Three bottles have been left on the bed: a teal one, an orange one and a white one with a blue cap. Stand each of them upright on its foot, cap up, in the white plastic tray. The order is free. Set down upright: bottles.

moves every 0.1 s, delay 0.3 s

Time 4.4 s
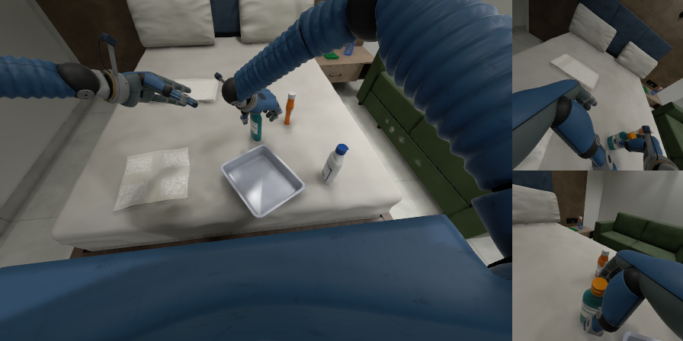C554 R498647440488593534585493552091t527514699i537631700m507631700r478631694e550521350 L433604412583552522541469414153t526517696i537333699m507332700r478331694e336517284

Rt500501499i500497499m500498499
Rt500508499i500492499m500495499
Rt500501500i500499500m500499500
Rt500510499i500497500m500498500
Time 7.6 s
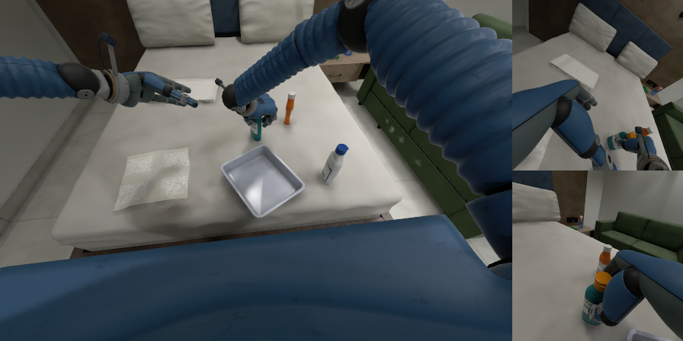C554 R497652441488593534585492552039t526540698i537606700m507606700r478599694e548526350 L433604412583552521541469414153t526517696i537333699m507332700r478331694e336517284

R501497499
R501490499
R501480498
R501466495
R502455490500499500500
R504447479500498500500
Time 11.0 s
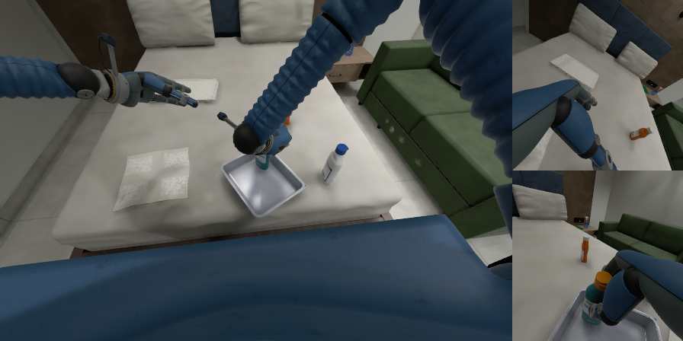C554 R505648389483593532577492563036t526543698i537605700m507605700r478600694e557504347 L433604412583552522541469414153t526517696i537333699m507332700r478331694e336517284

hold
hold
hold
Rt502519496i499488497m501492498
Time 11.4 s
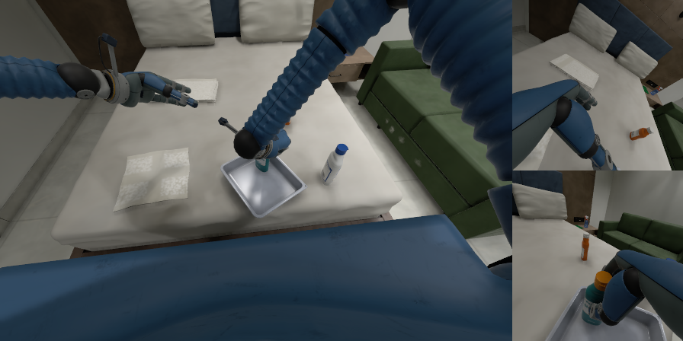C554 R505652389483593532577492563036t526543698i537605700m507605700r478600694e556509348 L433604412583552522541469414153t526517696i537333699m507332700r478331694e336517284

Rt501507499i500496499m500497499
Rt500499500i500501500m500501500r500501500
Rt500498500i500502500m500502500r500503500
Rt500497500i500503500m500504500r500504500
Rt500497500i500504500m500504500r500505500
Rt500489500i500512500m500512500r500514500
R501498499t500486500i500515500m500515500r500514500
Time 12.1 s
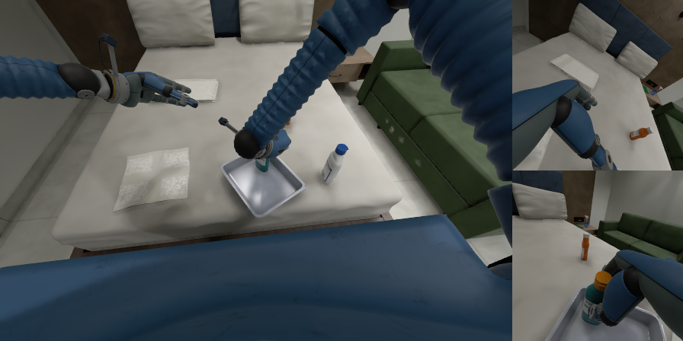C554 R505652389483593532577492563041t526540698i537607700m507607700r478602694e556509348 L433604412583552521541469414153t526517696i537333699m507332700r478331694e336517284

Rt500490500r500515500
Rr500510500
hold
hold
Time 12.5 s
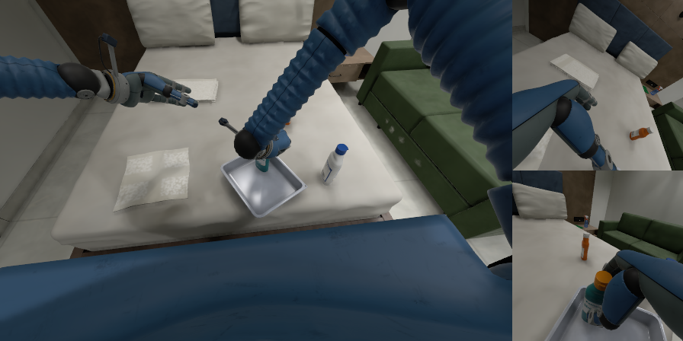C554 R505652389483593532577492563068t526528698i537622700m507621700r478617694e556509348 L433604412583552521541469414153t526517696i537333699m507332700r478331694e336517284

R502487498t500498500i500502500m500502500r500503500
R504474496t500489500i500511500m500511500r500511500
R507457493t500481500i500519500m500519500r500518500
R511445491t500476500i500523500m500523500r500523500
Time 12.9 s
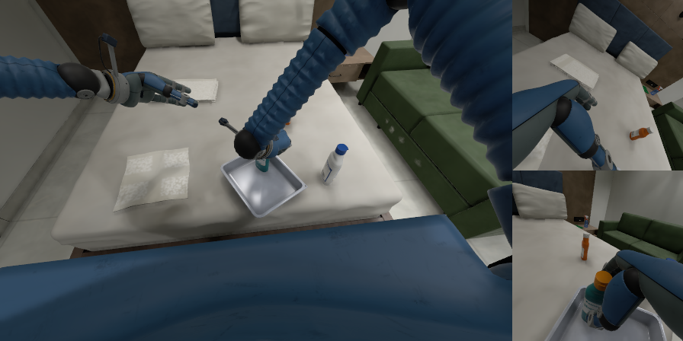C554 R505652389483593532577492563072t526525698i537624700m507624700r478625694e556509348 L433604412583552521541469414153t526517696i537333699m507332700r478331694e336517284

R517438489t500475500i500522500m500524500r500521499
R523435487499502500500i500512500m500516499r500515500
R533438484499506500500i500508499r500509500
R542444482498510501500
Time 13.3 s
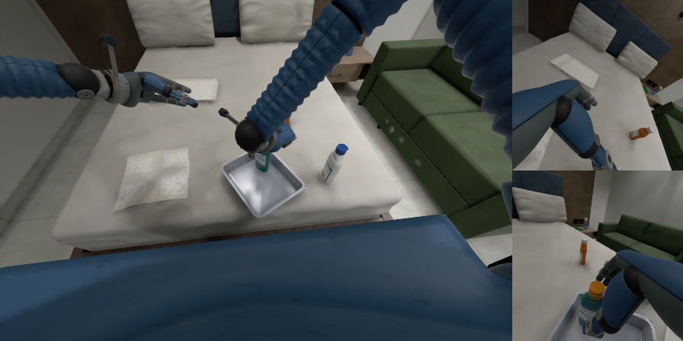C554 R507640387483593533577492563120t526502698i537648700m507648700r478649694e560501346 L433604412583552521541469414153t526517696i537333699m507332700r478331694e337516284

R551453481498515501500e543468480
R559463480498519501500e543477483
R564474480497522501500e542486486
R567484480497523500500e541492489
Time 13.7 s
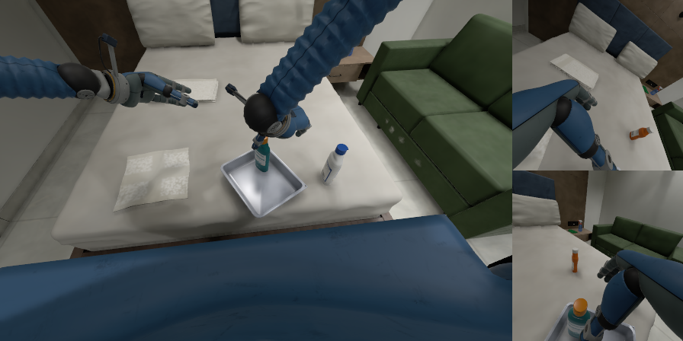C554 R517621383484593533581493558144t526489698i537660699m507660699r478661694e570485339 L433604412583551521541469414153t526517696i537333699m507332700r478331694e337516284

R570493482497523500500
R571500483497524500500
R572505483497524500500
R571511483497523500500
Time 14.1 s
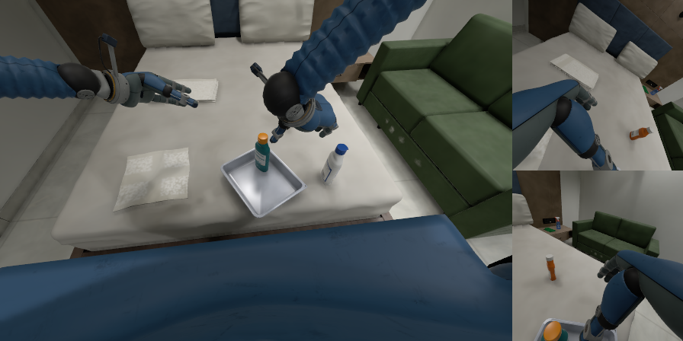C554 R536613377490594534592496539144t526490698i537660699m507660699r478661694e584478334 L433604412583552521541469414153t526517696i537333699m507332700r478331694e336516284

R569518484497522500500
R565525486498520500500
R557532489498515499500
R547537493499510499500e519529511
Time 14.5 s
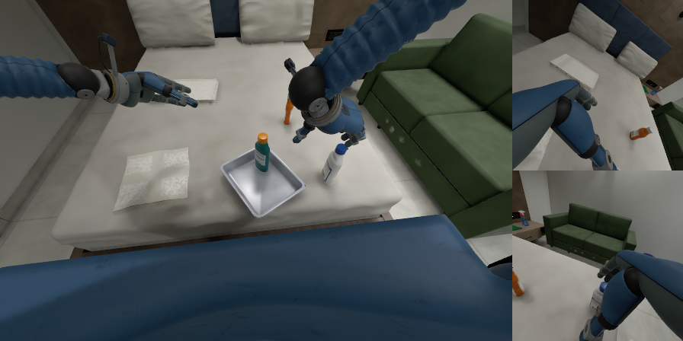C554 R557615373496595532599498517144t526490698i537660699m507660699r478661694e598478331 L433604412583552521541469414153t526517696i537333699m507332700r478331694e336516284

R534539497499506499500e510531515
R524538500e503531517
R515534502e496528517
R508528502e492524516
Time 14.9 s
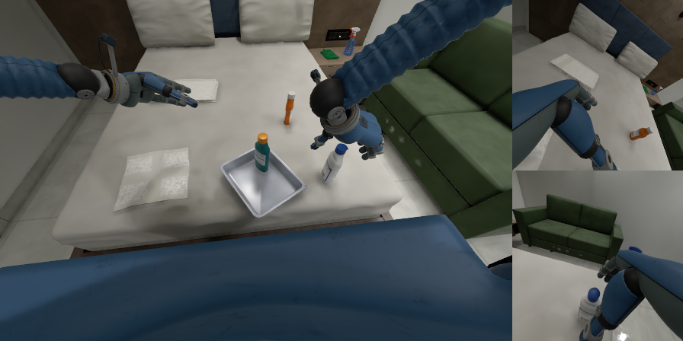C554 R574625370500595531600499502144t526490698i537660699m507660699r478661694e608483331 L432604412583552522541469414153t526517696i537333699m507332700r478331694e336516284

R504518501e493516511
Re494511508
R501502500
hold
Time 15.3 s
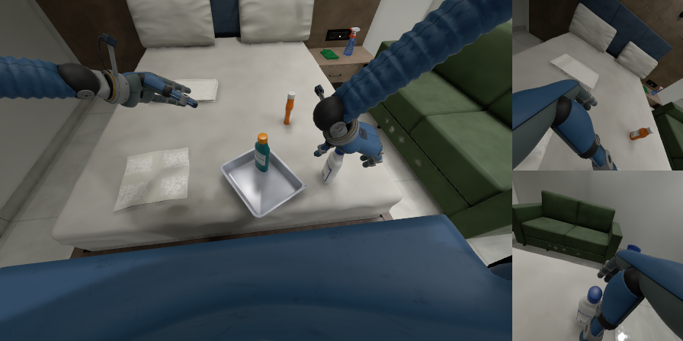C554 R579635371502595530600498500144t526490698i537660699m507660699r478661694e609491335 L432604412583552522542469414153t526517696i537333699m507332700r478331694e336517284

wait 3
R500504500t500504500i500494500m500495500r500496500
R500509501t500512500i500487500m500487500r500489500
R500514502i500487500m500487500r500488500
R500516503t500510499i500487500m500488500r500488500
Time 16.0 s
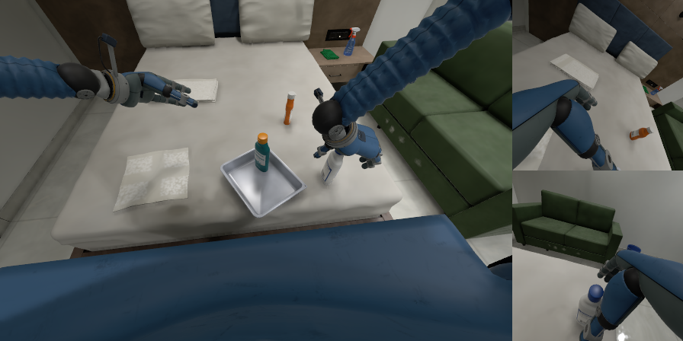C554 R579637371502595530600498500144t526490698i537660699m507660699r478661694e608493336 L432604412583552521541469414153t526517696i537333699m507332700r478331694e336516284

R501516503t500511499i500487500m500488500r500488500
R501516503t500512500i500487500m500488500r500488500
R501516503t500513500i500487500m500488500r500488500
R500516503t500512500i500489500m500488500r500488500
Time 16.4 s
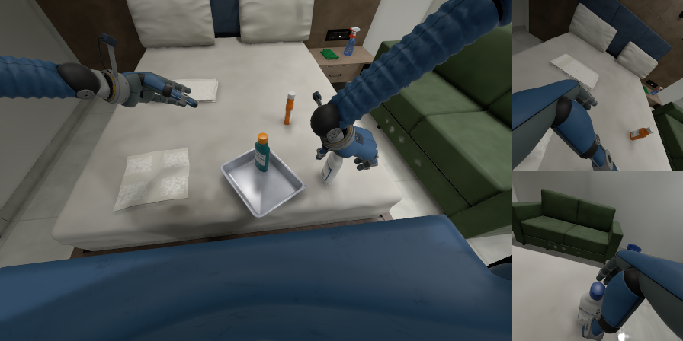C554 R579641372502595530600498499115t526503698i537644700m507645699r478647694e607495338 L432604412583552522541469414153t526517696i537333699m507332700r478331694e336516284

R500516502t500510500i500495500m500495500r500489500
R500513502t500503500i500497500m500495500r500495500
R501509501t500503500i500498500r500497500
Rt500503500m500497500
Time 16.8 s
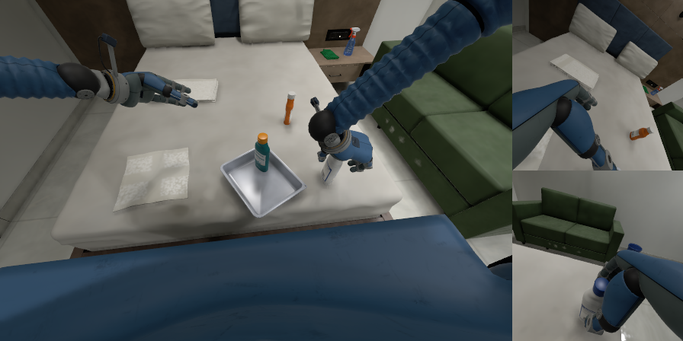C554 R579646373502595530600498499082t526519698i537626700m507629699r478631694e605499340 L432604412583552522541469414153t526517696i537333699m507332700r478331694e336516284

Rt500501500m500499500
Rt501507500i500495500m500498500
Rt500502500i500499500m500499500
Rt500507500i500497500m500498500
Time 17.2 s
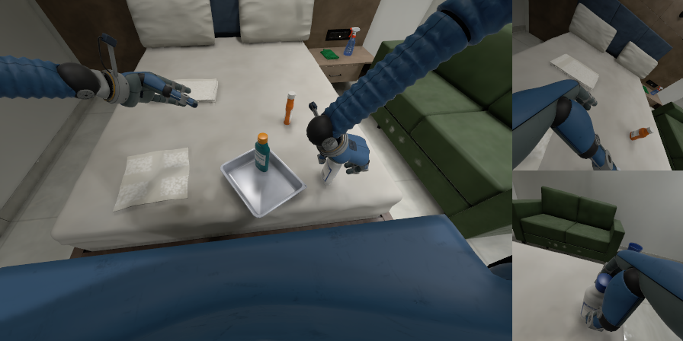C554 R579650374502595530600498499073t526524698i537623700m507624699r478624694e604502342 L432604412583552521541469414153t526517696i537333699m507332700r478331694e336516284

Rt500503500i500496500m500496500r500496500
R500500500t500504500m500495500r500495500
Rt500503500i500495500m500496500r500495500
R500501500t500503500i500496500m500496500r500495500
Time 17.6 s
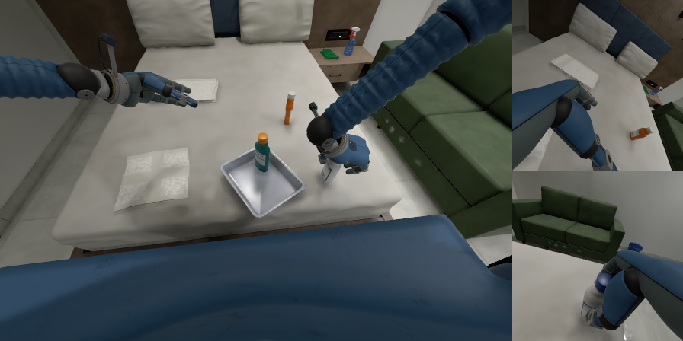C554 R579650374502595531600498500066t527529698i537621700m507622699r478624694e604502342 L432604412583552521541469414153t526517696i537333699m507332700r478331694e336516284

Rt500503500i500496500m500496500r500495500
Rt500503500i500496500m500496500r500495500
Rt499503500i500496500m500496500r500495500
Rt499504500i500496500m500496500r500495500
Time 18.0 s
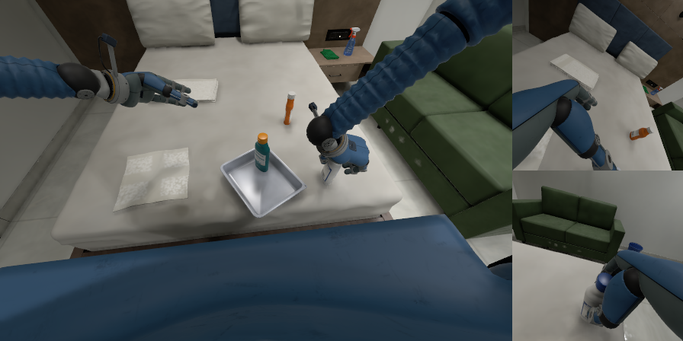C554 R579650374502595530600498499057t527533698i537615700m507617699r478619694e604503342 L432604412583552521541469414153t526517696i537333699m507332700r478331694e336516284

Rt500504500i500496500m500496500r500495500
Rt500504500i500496500m500496500r500495500
Rt500504500i500499500m500496500r500495500
Rt500499500i500501500m500496500r500495500
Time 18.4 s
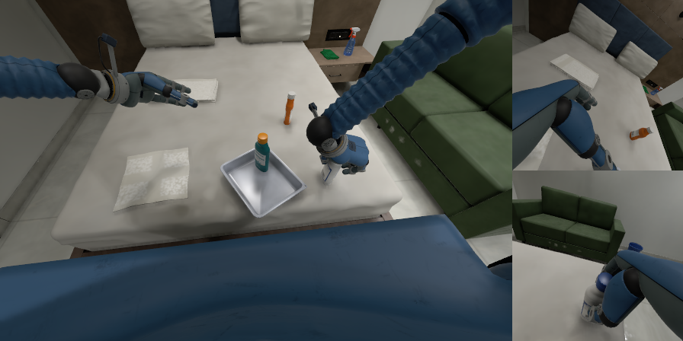C554 R579650374502595531600498499047t526537698i537609700m507611699r478611694e604503342 L432604412583552521541469414153t526517696i537333699m507332700r478331694e336516284

Rt500501500i500499500m500501500
Rt501511498i500493499m500499499
Rt502522495i500488497m500496498
Rt502527493i500485496m500493498
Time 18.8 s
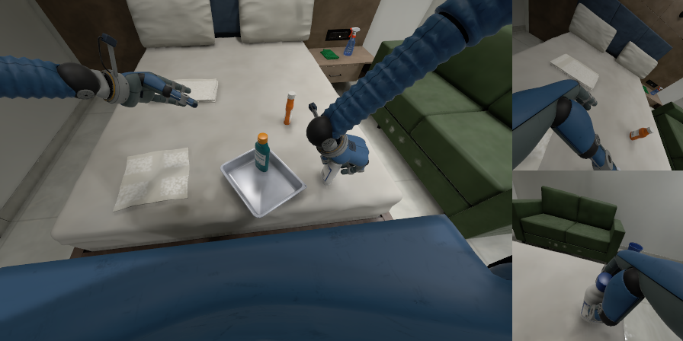C554 R579650374502595531600498500042t526539698i537608700m507607700r478605694e604503342 L432604412583552521541469414153t526517696i537333699m507332700r478331694e336516284

Rm500493498
Ri499484496m500492498r500498500
hold
hold
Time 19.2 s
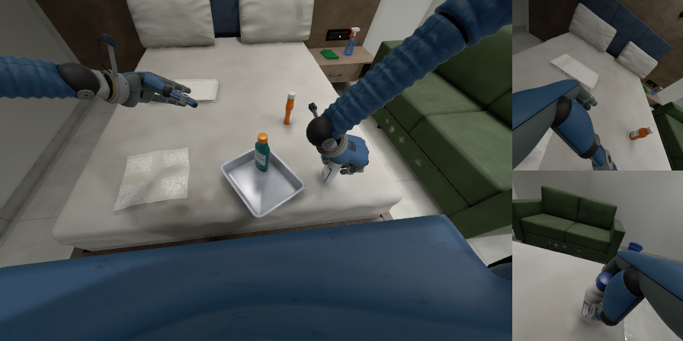C554 R579651374502595530600498499039t526542698i537607700m507607699r478603694e604503342 L432604412583552521541469414153t526517696i537333699m507332700r478331694e336516284

R500489499
R499478498
R494462498500499500500e504478489
R487449497500497500500e504467484
R473443496500492500500e496465484
R459445497500486500500e487465486
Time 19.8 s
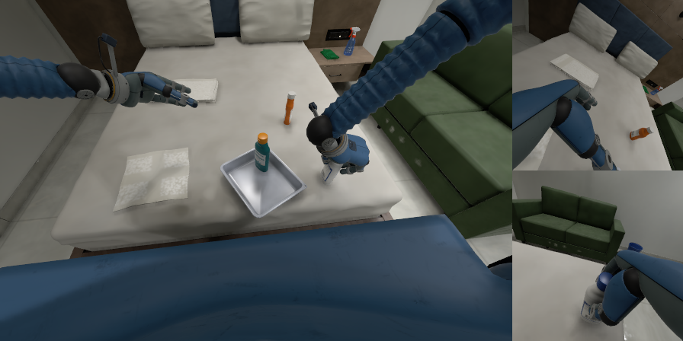C554 R579650374502595530600498499038t526542698i537607700m507607699r479601694e604502341 L432604412583552521541469414153t526517696i537333699m507332700r478331694e336516284

R444455500500481500500e474472493
R434469502500478500500e464482501
R428482502500477500500e457491507
R425491500500476500500
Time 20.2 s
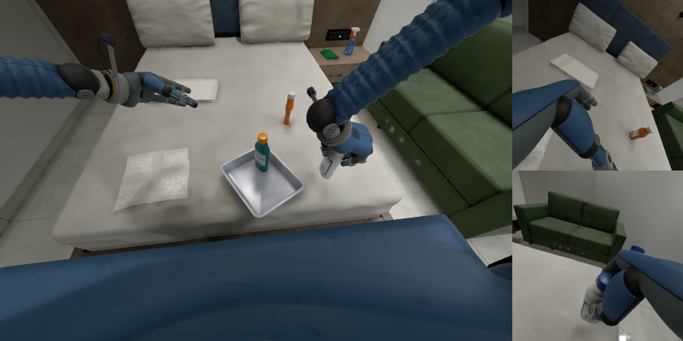C554 R572634373500595530600498506038t526542698i537607700m507607700r479601694e604491336 L432604412583552521541469414153t526517696i537333699m507332700r478331694e336516284

R424496497500476501500
R425499492500476501500
R432501484500480502500
R442501477501484502500
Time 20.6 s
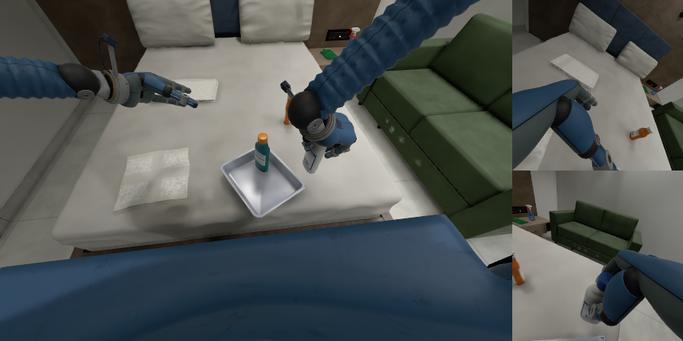C554 R551627373494595529596497529038t526542698i537607700m507607700r479601694e592486337 L433604412583552521541469414153t526517696i537333699m507332700r478331694e336516284

R461502470e470507506
R479502468e480508505
R492501475
R499500484
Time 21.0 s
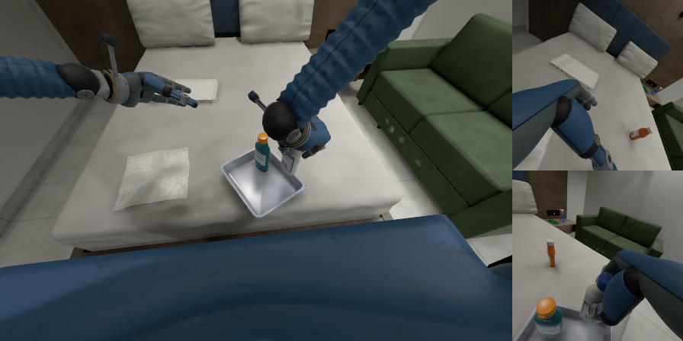C554 R530628370488595527587497549038t526542698i537606700m507607700r479601694e577486339 L433604412583552521541469414153t526517696i537333699m507332700r478331694e336516284

hold
hold
hold
R501497499499500500500
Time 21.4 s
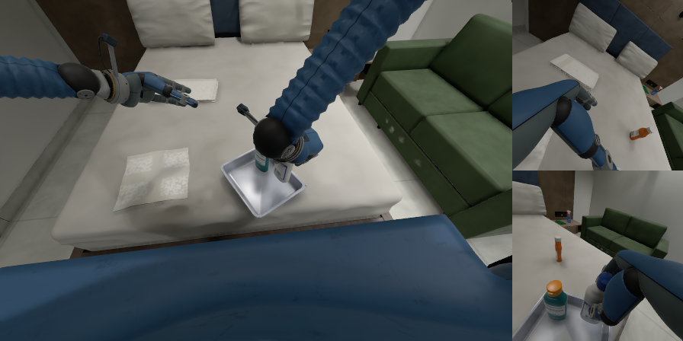C554 R524629362486595528585497553038t526542698i537606700m507607700r479601694e571487340 L433604412583552521541469414153t526517696i537333699m507332700r478331694e336516284

hold
hold
hold
R501508498
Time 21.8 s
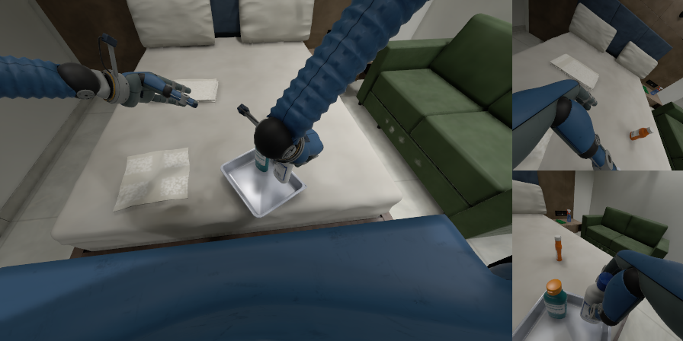C554 R524629362485595527585498553038t526542698i537606700m507607700r479601694e572487340 L433604412583552521541469414153t526517696i537333699m507332700r478331694e336516284

R501520498
R501531498
R501535499
R501533499
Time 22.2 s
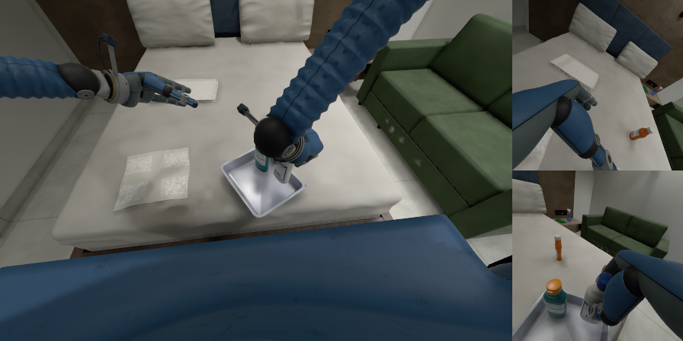C554 R524630362486595527585498553038t526542698i537607700m507607700r479601694e572488341 L433604412583552521541469414153t526517696i537333699m507332700r478331694e336516284

R501529498
R502524498
R501519498t504525494m501491497
R501514499
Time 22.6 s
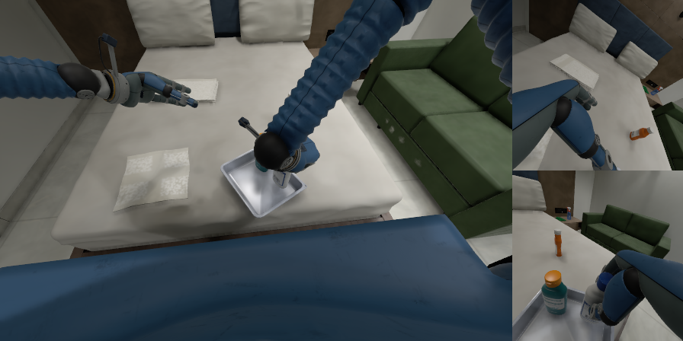C554 R524640362486595527585498553038t526542698i537607700m507607700r479601694e567496344 L433604412583552522541469414153t526517696i537333699m507332700r478331694e336517284

R501509499
R502505499
hold
hold
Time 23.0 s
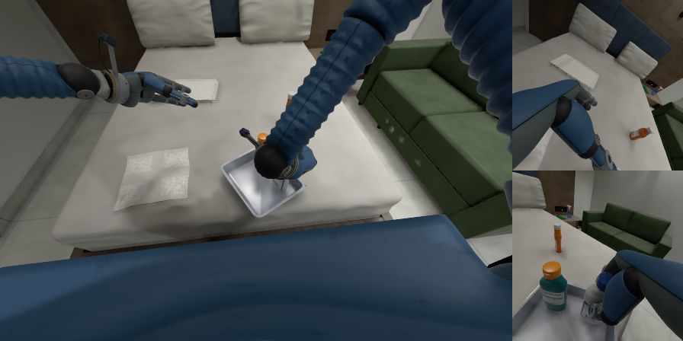C554 R524648361485595527585498553038t526542698i537607700m507607700r479601694e564503347 L433604412583552522541469414153t526517696i537333699m507332700r478331694e336517284

hold
R501500499t501513497i500492498m500496498
Rt499500500i500499500m500499500
R501499499t500499500i500502500m500502500r500502500
Rt500498500i500503500m500503500r500503500
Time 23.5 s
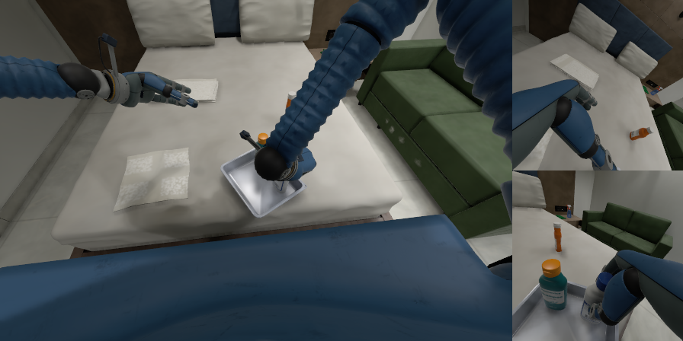C554 R524650362486595527585498553038t527542698i537607700m507607699r479601694e564504348 L433604412583552521541469414153t526517696i537333699m507332700r478331694e336517284

Rt500497500i500504500m500504500r500505500
Rt500493500i500508500m500507500r500512500
Rt500485500i500514500m500515500r500514500
Ri500513500m500513500r500515500
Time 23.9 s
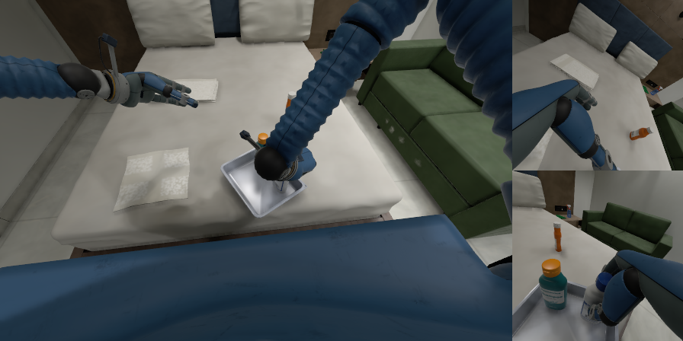C554 R524650362486595527585498553044t527539698i537609700m507609699r478603694e564504348 L433604412583552521541469414153t526517696i537333699m507332700r478331694e336517284

Rr500512500
Rt500498500
hold
hold
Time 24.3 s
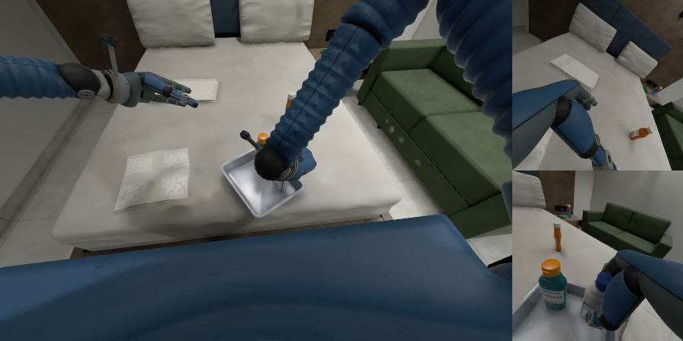C554 R524650362486595527585498553073t527525698i537624700m507624700r478621694e564504348 L433604412583552521541469414153t526517696i537333699m507332700r478331694e336517284

R502486498t500497500i500503500m500503500r500504500
R504472497t500489500i500511500m500512500r500512500e514481493
R506453499t500481500i500519500m500519500r500519500
R509442504t500476500i500523500m500524500r500523500
R511436517500498500500t501481501i500518500m500522500r500519499
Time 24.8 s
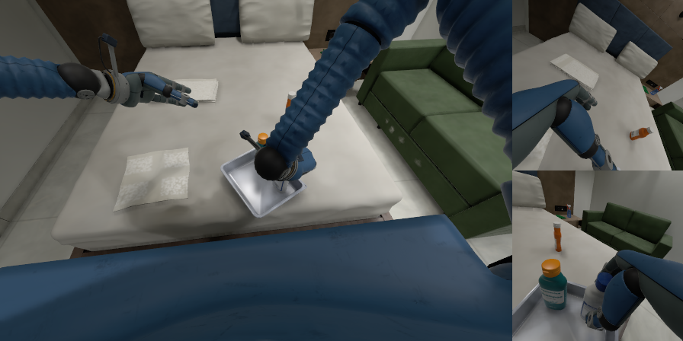C554 R524649361486595527585498553076t527523698i537626700m507626700r478627694e564503347 L433604412583552521541469414153t526517696i537333699m507332700r478331694e336516284

R512438530500495498500t500486500i500512500r500514499
R511449543501489496500t500493499i500507499
R510462551501483494500
R508475550502479492500m500501500
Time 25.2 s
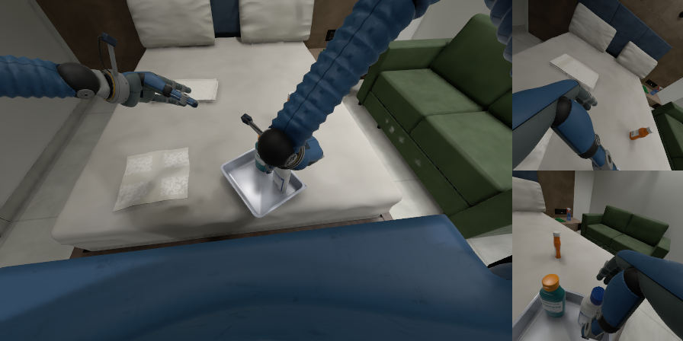C554 R526634363486595527585498553130t527497699i537652700m507654700r478653694e572491342 L433604412583552521541469414153t526517696i537333699m507332700r478331694e337516284

R508484546503477491500i500501500e520492492
R507490539504476490500
R507494535504476490500
R507497533504475490500
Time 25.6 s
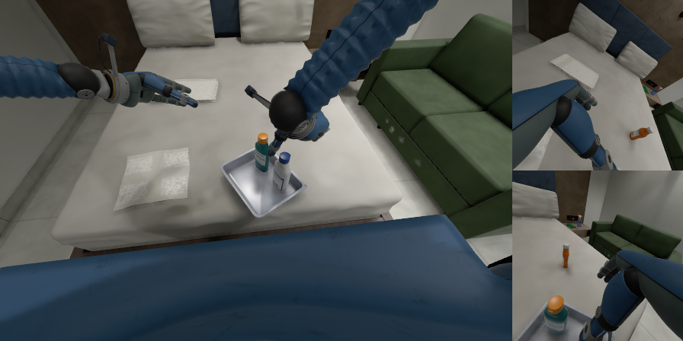C554 R529621377487596525576494565143t526490698i537659699m507659700r478660693e583479335 L433604412583552521541469414153t526517696i537333699m507332700r478331694e336516285

R507499532504475491500
R506500532504475491500
R506500532504476491500
R506500532503476491500
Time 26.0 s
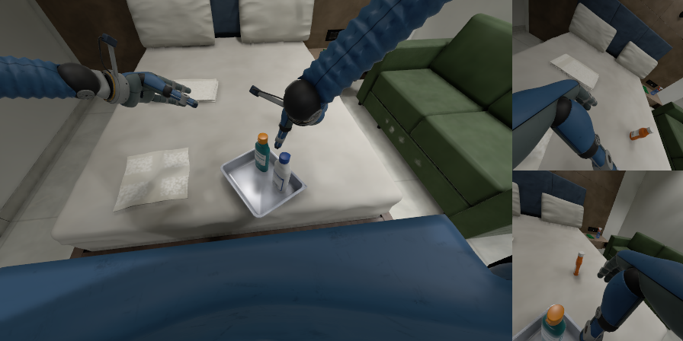C554 R531619388490597524555485582144t527490698i537660700m507660700r478660693e588477332 L433604412583552521541469414153t526517696i537333699m507332700r478331694e336517284

R506500532503476491500
R506500532503476491500e514507501
R506501532503476491500e514509502
R506501533504476491500e514510503
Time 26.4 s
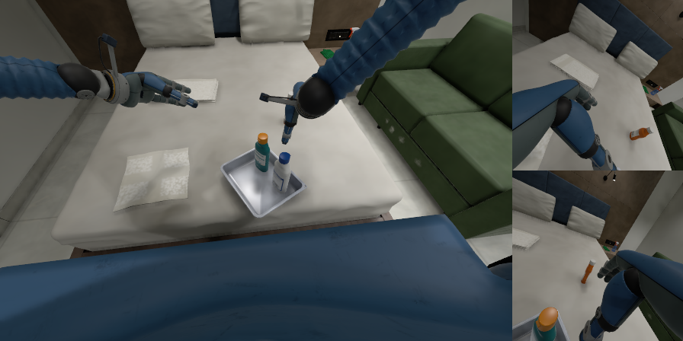C554 R532620399493597524529479593144t527490698i537660700m507660700r478660693e593476331 L433604412583552521541469414153t526517696i537333699m507332700r478331694e336517284

R506501533504476491500e513511504
R505501533504475491500e513512504
R505501533503475491500e513514505
R506502533503476491500
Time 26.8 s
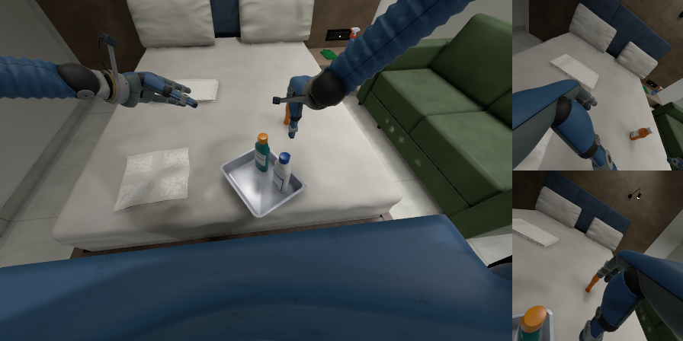C554 R534620409497597524502476597144t527490698i537660700m507660700r478660693e597477330 L433604412583552522541469414153t526517696i537333699m507332700r478331694e336517284

R506501533503476491500
R506501533504476491500
R505501532504476491500
R505502532504476492500
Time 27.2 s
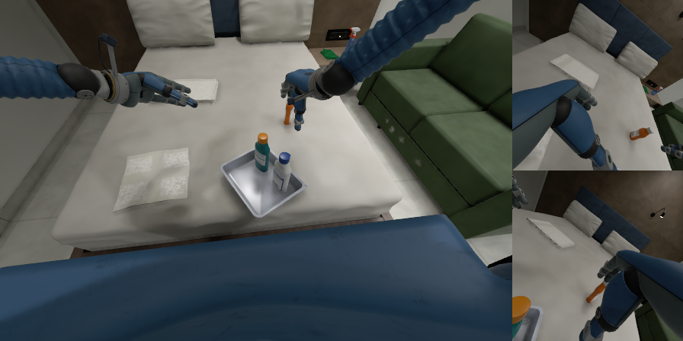C554 R535621419500597526473475593144t527490698i537660700m507660700r478660693e601479330 L432604412583552522541469414153t526517696i537333699m507332700r478331694e336517284

R505502532503476492500
R506503533503476492500
R506503533503475492500
R507505532504475492500
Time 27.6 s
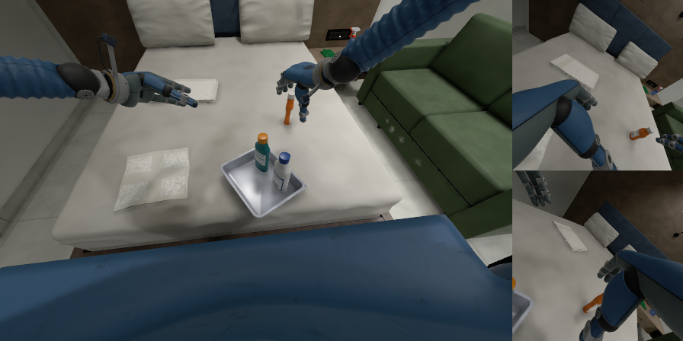C554 R536621430503596528447477582144t527490698i537660700m507660700r478660693e604482331 L432604412583552522541469414153t526517696i537333699m507332700r478331694e336517284

R507506532504476492500
R507508532504476492500
R507510534504476492500
R508515537504476492500
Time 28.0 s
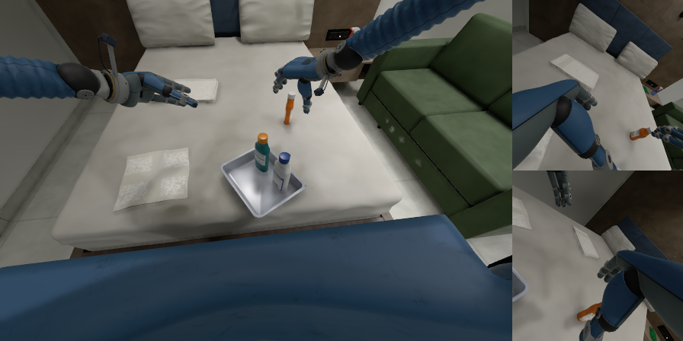C554 R537622440504595531425482564144t527490698i537660700m507660700r478660693e609491334 L432604412583552522542469414153t526517696i537333699m507332700r478331694e336517284

R509520541504477492500
R510529543503481494500
R509536542503486495500
R508540536502492498500 L501499498
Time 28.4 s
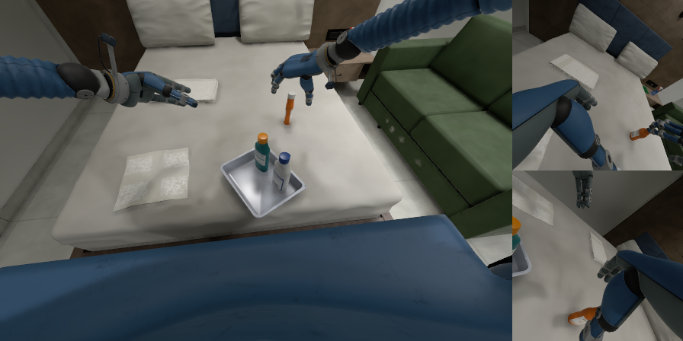C554 R538625451505594534409489541144t527490698i537660700m507660700r478660693e613506339 L432604412583552522542469414153t526517696i537333699m507332700r478331694e336517284

R506540528
R504535519
R503529511503501500500
R501519505 L502499498
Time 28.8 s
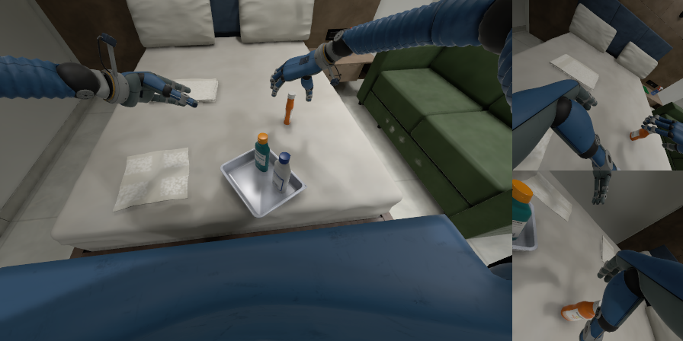C554 R541634464504593536403495523144t527490698i537660700m507660700r478660693e608527346 L432604412583552522542469414153t526517696i537333699m507332700r478331694e336517283

R500510501
hold
hold
hold
